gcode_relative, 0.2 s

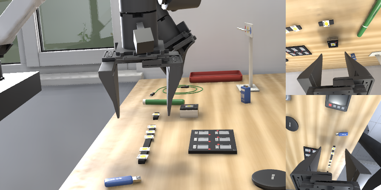R 511 -226 117, -1 14 -99, -100 1 1, 75. L 589 144 95, 49 -9 -87, 17 99 0, 70. Camera 524 -793 262, -2 98 -21, 100 1 -7

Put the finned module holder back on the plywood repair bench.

T1 G91 G1 X0.0 Y0.0 Z0.0 A0.0 B0.0 C0.0 S74.9
T2 G91 G1 X-14.0 Y2.9 Z27.2
